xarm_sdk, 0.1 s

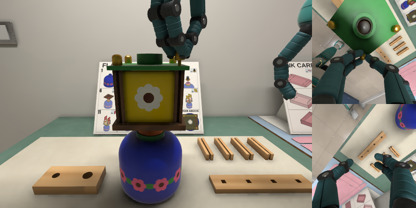R 422 -247 233, -1 0 -100, 69 72 -1, 50, tips 0 -34 146, 12 33 147, -12 33 147. L 436 -38 298, -1 0 -100, 71 -71 -1, 3, tips 0 11 145, 12 -9 146, -12 -10 147. Base. Head 0 17. Camera 199 0 283, 96 0 -30, 0 -100 0
right.set_servo_cartesian([422.2, -247.3, 233.5, -179.7, -0.4, 136.2])
right.set_gripper_position(336)
right.move_thumb(0.0, -34.3, 145.6)
right.move_index(11.5, 32.5, 146.7)
right.move_middle(-11.5, 32.8, 146.6)
left.set_servo_cartesian([436.1, -37.6, 297.9, -179.7, 0.4, 44.9])
left.set_gripper_position(21)
left.move_thumb(0.0, 10.6, 145.1)
left.move_index(11.5, -9.5, 146.4)
left.move_middle(-11.5, -9.8, 146.8)
base.move(0.0, 0.0, 0.0)
head.move(0.0, 17.2)

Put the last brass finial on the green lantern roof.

right.set_servo_cartesian([422.3, -247.2, 233.4, -179.6, -0.4, 136.2])
right.set_gripper_position(335)
right.move_thumb(0.0, -34.4, 145.6)
right.move_index(11.5, 32.9, 146.7)
right.move_middle(-11.5, 33.2, 146.6)
left.set_servo_cartesian([436.0, -37.6, 293.1, -179.7, 0.3, 44.9])
left.set_gripper_position(0)
left.move_thumb(0.0, 2.0, 141.3)
left.move_index(11.5, -2.8, 143.6)
left.move_middle(-11.5, -2.2, 144.0)
base.move(0.0, -0.1, 0.0)
